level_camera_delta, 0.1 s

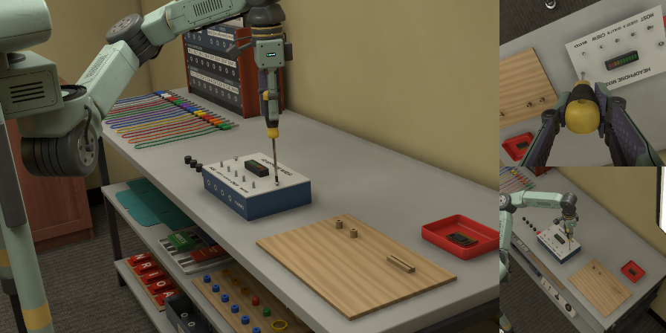R 19 344 1290, 0 100 0, -10 0 100, 31. Base. Camera 576, -3 34 94, 100 8 0

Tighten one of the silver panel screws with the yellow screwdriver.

R500499501500443500489 B500500500
